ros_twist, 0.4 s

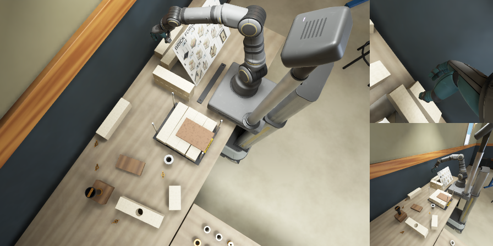R 528 60 242, -10 -7 -99, 98 14 -11, 43, tips 12 12 105, 18 67 105, 4 67 105. Base. Camera 62 610 1243, 14 -23 -96, -86 -51 0

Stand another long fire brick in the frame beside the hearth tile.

twist: {linear: {x: 0.031, y: -0.079, z: -0.061}, angular: {x: -0.02, y: 0.14, z: -0.09}}
gripper: {position: 0.069}
thumb: {thumb_x: 0.000, thumb_y: -0.033, thumb_z: 0.000}
index: {index_x: 0.000, index_y: 0.032, index_z: -0.001}
middle: {middle_x: 0.000, middle_y: 0.034, middle_z: 0.000}
cmd_vel: {linear: {x: 0.000, y: 0.000}, angular: {z: 0.000}}
